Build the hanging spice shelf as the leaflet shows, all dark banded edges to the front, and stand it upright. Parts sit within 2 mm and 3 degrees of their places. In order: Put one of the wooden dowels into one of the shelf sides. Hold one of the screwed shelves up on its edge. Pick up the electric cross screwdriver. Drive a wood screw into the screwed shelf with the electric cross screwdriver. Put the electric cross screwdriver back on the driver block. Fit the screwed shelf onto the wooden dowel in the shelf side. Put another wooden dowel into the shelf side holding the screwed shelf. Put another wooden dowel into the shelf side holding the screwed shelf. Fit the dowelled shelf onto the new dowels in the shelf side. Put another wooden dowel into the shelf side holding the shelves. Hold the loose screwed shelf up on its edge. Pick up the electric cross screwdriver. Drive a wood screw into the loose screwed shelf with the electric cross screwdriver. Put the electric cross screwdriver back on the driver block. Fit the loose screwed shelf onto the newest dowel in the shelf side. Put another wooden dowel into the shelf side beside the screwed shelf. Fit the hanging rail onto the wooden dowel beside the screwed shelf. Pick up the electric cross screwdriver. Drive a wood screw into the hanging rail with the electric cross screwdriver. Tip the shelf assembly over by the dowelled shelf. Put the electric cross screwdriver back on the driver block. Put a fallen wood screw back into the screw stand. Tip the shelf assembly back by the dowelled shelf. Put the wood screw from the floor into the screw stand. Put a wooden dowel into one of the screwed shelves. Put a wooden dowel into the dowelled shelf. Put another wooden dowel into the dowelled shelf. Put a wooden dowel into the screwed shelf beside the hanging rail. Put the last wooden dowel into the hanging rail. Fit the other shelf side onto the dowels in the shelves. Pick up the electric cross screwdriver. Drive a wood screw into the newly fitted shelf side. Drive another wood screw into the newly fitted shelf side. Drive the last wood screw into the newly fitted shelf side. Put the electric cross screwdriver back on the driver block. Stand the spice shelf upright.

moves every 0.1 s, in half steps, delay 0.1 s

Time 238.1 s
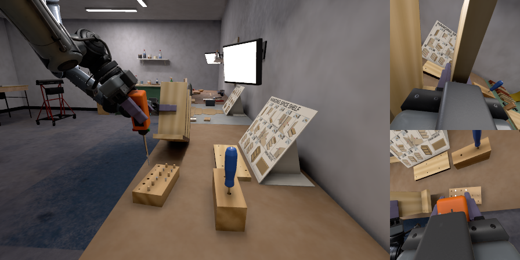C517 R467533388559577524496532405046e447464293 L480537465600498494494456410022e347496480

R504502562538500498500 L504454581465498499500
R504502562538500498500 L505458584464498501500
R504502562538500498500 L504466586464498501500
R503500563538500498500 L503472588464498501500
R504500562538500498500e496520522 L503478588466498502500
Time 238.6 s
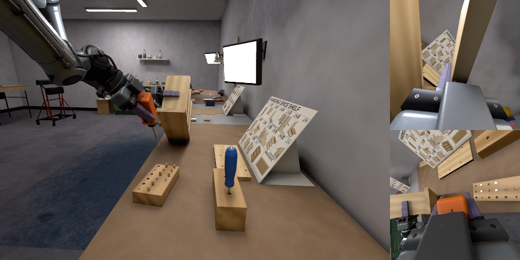C517 R468534405561563549497563423046e444470297 L481527487600498494495427432022e343492490

R502500561538500498500e496522527 L503484588466500502500
R503498559538500498500e493524530 L503490588467500500500
R502500561538500498500e489528532 L503496588466498502500
R505498560538500498500e489530537 L505502588466498502500
R503500559538500498500 L505508588466500502500
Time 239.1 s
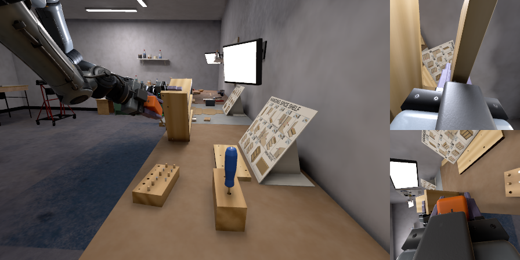C517 R469534421562540567498587450046e442478306 L482525511600498495496408461022e347489496

R504498557538500498500 L504514586466500502500
R502498556538500500500 L503520583466500502500
R502498556538500500500 L505522575471500502500
R504498557538500498500 L505522564475500502500
R504498566534500498500e476532575 L503520550479500501500
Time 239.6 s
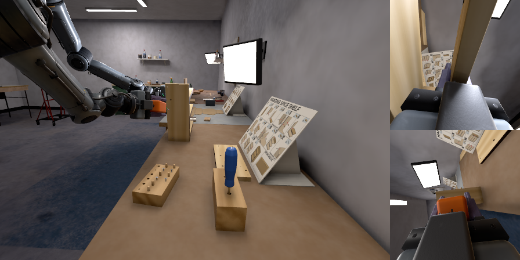C517 R470534437562513577499599484046e435487320 L484531533600498495497400492022e359487501

R505500575529500498500e475528586 L503514537484500501500
R506498578519500498500e476520584 L502506519
R504500568509500500500e483512569
R503498541
hold
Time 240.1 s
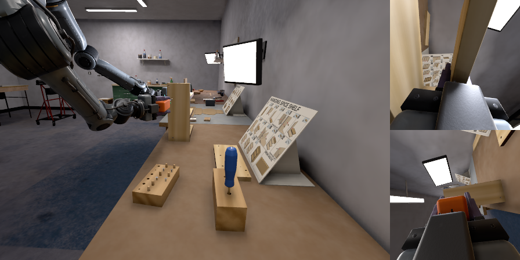C517 R471534455562500578500600500046e430492340 L484534538600499496499400499022e364486502

L500496500
hold
hold
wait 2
R499498506
R499496511
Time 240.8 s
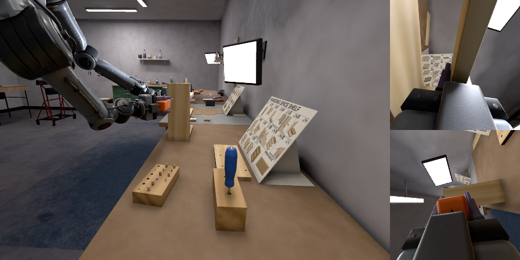C517 R471534455562500578500600500046e430492340 L484534538600499496499400499022e364485502

R499496513502500501500
R499496511
R500498509
R500498509
R502498510
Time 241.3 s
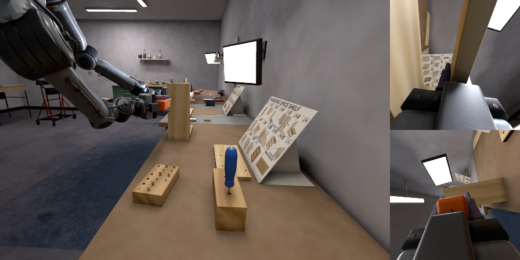C517 R471534457562500578500600500046e430492342 L484534538600499496499400499022e364485502

R501498512
R501498512
R500500513
R502500514
R502500514
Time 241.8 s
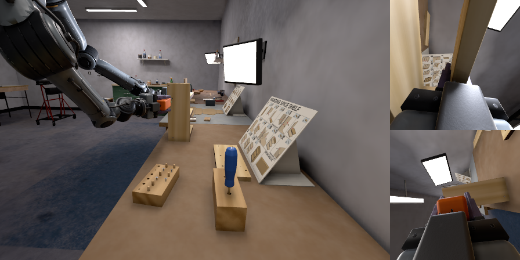C517 R471534460562500578500600500046e429493345 L484534538600499496499400499022e364485502

hold
R501500503
hold
hold
R501498507 L501496498
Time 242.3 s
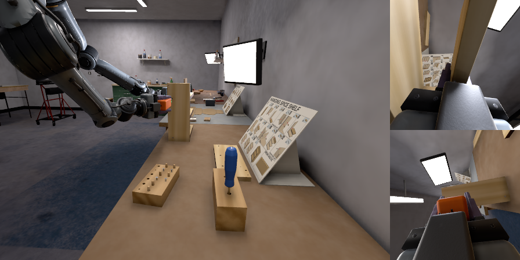C517 R471534462562500578500600500046e428493346 L484534538600499496499400499022e364485502

R501498512 L500496496
R501496512 L500496496
R502496514 L501496489
R501496521 L501496487
R500496524 L501498485
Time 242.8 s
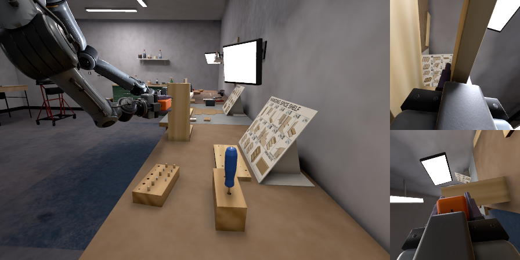C517 R471535463562500578500600500046e428493347 L484534538600499496499400499022e363486502

R500492524 L503498484
R501492522
hold
R501494522
hold
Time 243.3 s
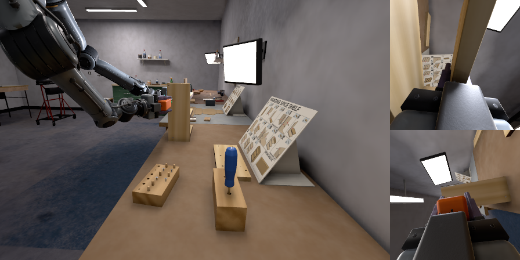C517 R471535463562499578500600501046e428493348 L484534538600499496499400499022e363485502

R502494523
hold
L502496481
hold
hold
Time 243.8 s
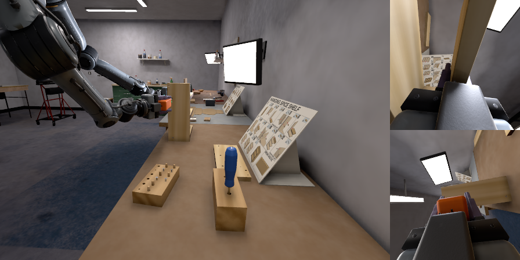C517 R471535464562499579501600501046e427493348 L484534538600499496499400499022e363486502

R503494521
hold
R501494521
hold
R501496521
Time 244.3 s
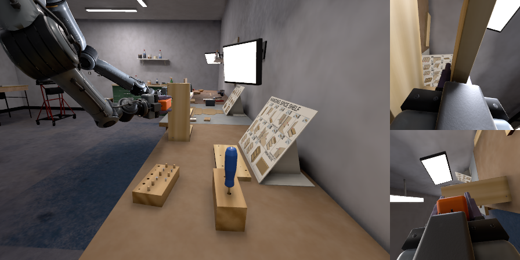C517 R471535464562499579501600501046e427493349 L484534538600499496499400499022e363486502

hold
hold
R501494521
hold
hold
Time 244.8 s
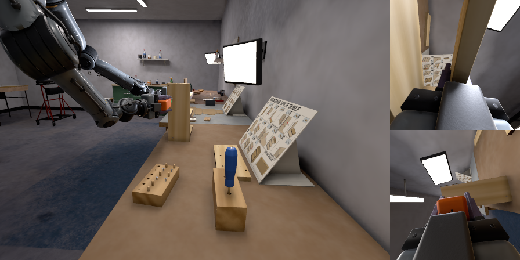C517 R471535464562499579501600501046e427493349 L484534538600500496499400499022e363486502

L502498481
R504496520
hold
R501494521
hold
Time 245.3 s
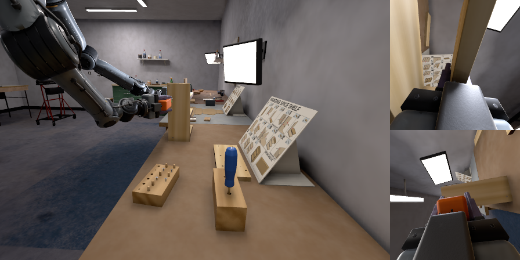C517 R471535465562499579501600501046e427493349 L484534538600500496500400499022e363486502

hold
R501496521
hold
hold
hold
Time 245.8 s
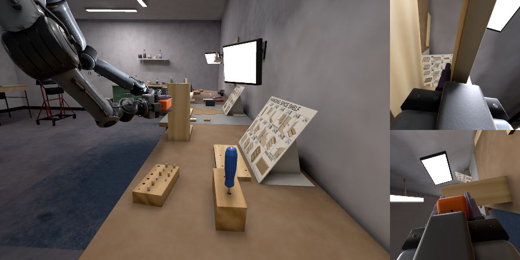C517 R471535465562499579501600501046e427493350 L484534538600500496499400499022e363486502

R501494521
hold
hold
hold
R501496521
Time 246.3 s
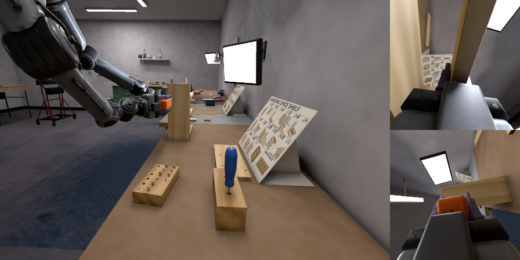C517 R471535465562499579501600501046e427493350 L484534538600500496500400499022e363486502

hold
hold
R501494521
hold
hold
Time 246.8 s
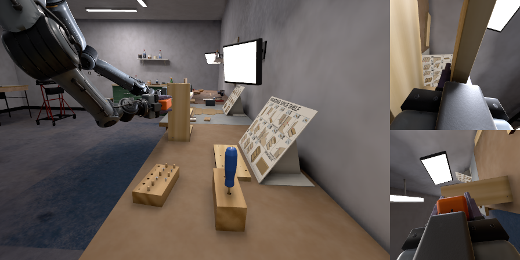C517 R471535465562499579501600501046e427493350 L484534538600500496500400499022e363486502

R501496521
hold
hold
hold
hold
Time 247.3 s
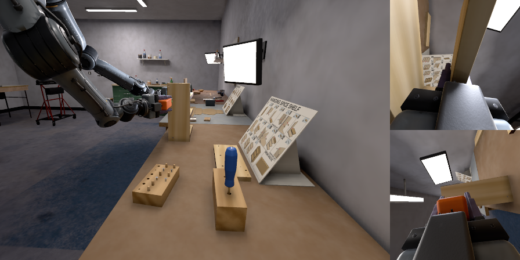C517 R471535466562499579501600501046e427493350 L484534538600500496500400499022e363486502

R502494523 L500498480
R502494528
L501498478
hold
R502494525
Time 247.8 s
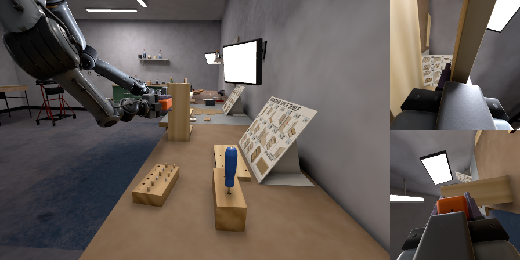C517 R471535466562498579501600501046e427493351 L484534538600500497500400499022e363486502

R501496527
hold
hold
R502494525
hold
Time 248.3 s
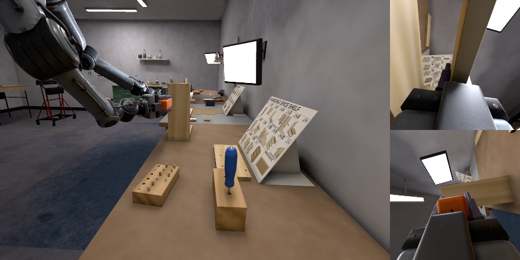C517 R471535466562498579502600501046e426493352 L484534538600500497500400499022e363486502

R502494525
hold
R502494525
R502494525
L502496477
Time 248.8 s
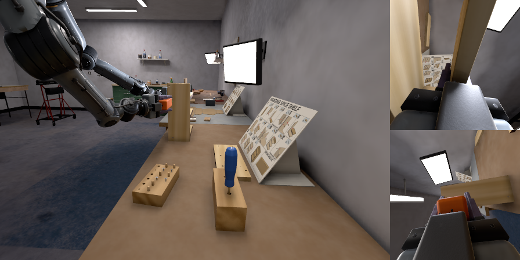C517 R471535467562498579502600501046e426493352 L484534538600500497500400499022e363486502

R502494525
R501494527
hold
hold
hold
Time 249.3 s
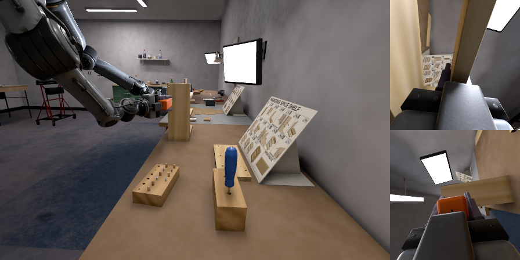C517 R471535467562498579502600501046e426493352 L484534538600500497500400499022e363486502

hold
R502494525
hold
R502494525
L502498477
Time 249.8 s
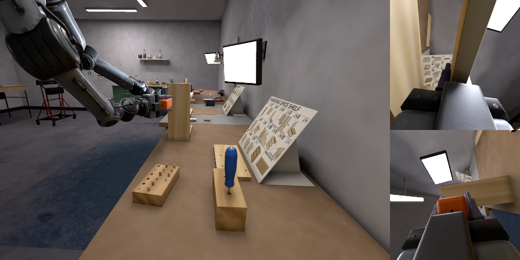C517 R471535467562498579502600501046e426493352 L484534538600500497500400498022e363486502

R501494527
hold
hold
R502496525
hold
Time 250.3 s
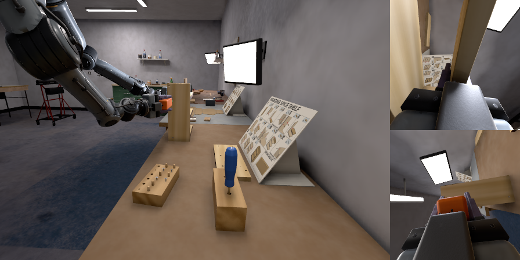C517 R471535467562498579502600501046e426493353 L484534538600500497500400499022e363486502

R502494525
R502494525e506492520
Re506492520
hold
R502496525
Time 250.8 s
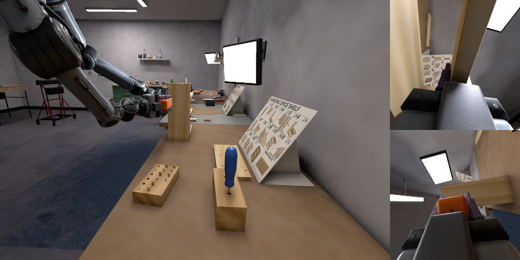C517 R471535468562498579502600501046e427492353 L484534538600500497500400499022e363485502

hold
R501494527
hold
hold
hold
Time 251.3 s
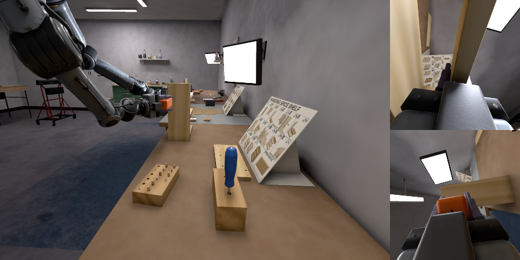C517 R471535468562498579502600501046e427492353 L484534538600500497500400499022e363485502

hold
hold
R502496525
hold
R501496527
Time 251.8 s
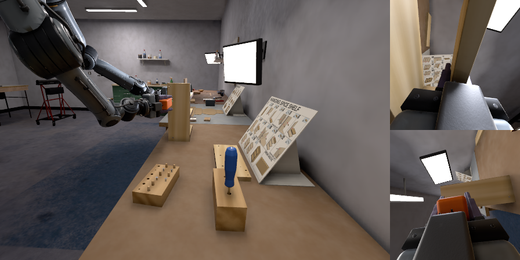C517 R471535468562498579502600501046e427492354 L484534538600500497500400499022e363485502

hold
hold
hold
hold
hold
